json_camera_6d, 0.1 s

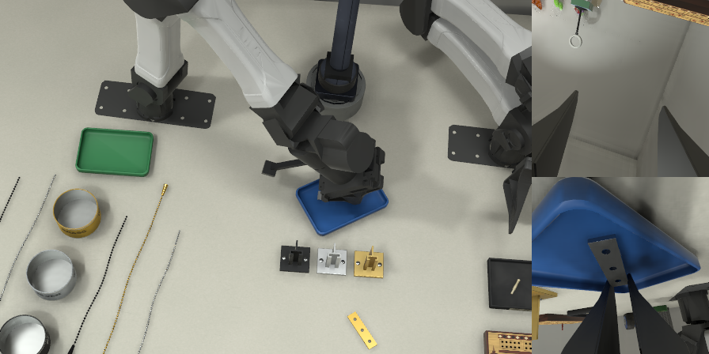R 142 31 1424, 63 40 66, 11 -89 44, 14. L 395 82 1287, -27 92 -27, 96 27 -3, 75. Camera 1310, 2 -44 -90
{"right": {"position": [0.142, 0.031, 1.424], "rotation": [-0.768, 0.204, 0.608, 0.109, -0.893, 0.437], "gripper": 0.014}, "left": {"position": [0.395, 0.082, 1.287], "rotation": [-0.044, 0.272, 0.961, 0.962, 0.271, -0.033], "gripper": 0.075}}

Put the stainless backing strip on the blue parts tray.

{"right": {"position": [0.143, 0.032, 1.427], "rotation": [-0.763, 0.207, 0.612, 0.109, -0.892, 0.438], "gripper": 0.012}, "left": {"position": [0.395, 0.082, 1.287], "rotation": [-0.044, 0.272, 0.961, 0.962, 0.271, -0.033], "gripper": 0.075}}
